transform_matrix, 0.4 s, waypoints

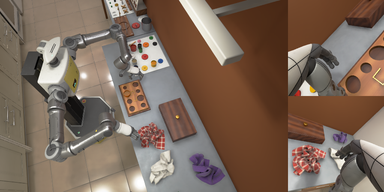R 577 -458 1116, 0 0 -100, 97 -26 0, 104, tips 9 -10 133, 25 112 135, 7 113 135, -11 113 131. L 601 61 960, -1 1 -100, -100 -4 1, 60, tips 12 -12 134, 26 -89 135, 7 -89 136, -11 -43 71. Base. Camera 723 -833 2366, -3 46 -89, 100 1 -3
right matrix: 0.259 0.966 -0.001 0.577 0.966 -0.259 0.000 -0.458 -0.001 -0.001 -1.000 1.116; gripper: 0.104; thumb: 0.009 -0.010 0.133; index: 0.025 0.112 0.135; middle: 0.007 0.113 0.135; ring: -0.011 0.113 0.131
left matrix: 0.035 -0.999 -0.008 0.601 -0.999 -0.035 0.007 0.061 -0.007 0.008 -1.000 0.960; gripper: 0.060; thumb: 0.012 -0.012 0.134; index: 0.026 -0.089 0.135; middle: 0.007 -0.089 0.136; ring: -0.011 -0.043 0.071
base: 0.000 0.000 0.000

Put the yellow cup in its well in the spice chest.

right matrix: 0.259 0.966 -0.001 0.577 0.966 -0.259 -0.001 -0.458 -0.002 -0.001 -1.000 1.116
left matrix: 0.137 -0.991 -0.003 0.687 -0.991 -0.137 0.002 0.178 -0.002 0.002 -1.000 0.960; gripper: 0.061; index: 0.025 -0.089 0.135
